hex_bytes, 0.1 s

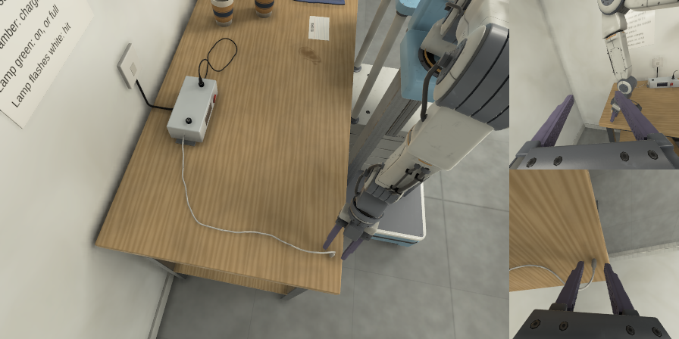R 214 766 158, -21 92 -34, 85 0 -52, 38. L 481 464 154, -98 7 -19, -18 14 97, 80. Camera 799, 1 90 44, 100 -2 0

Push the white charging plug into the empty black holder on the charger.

7F87FB835800800800A08800800800800800800000
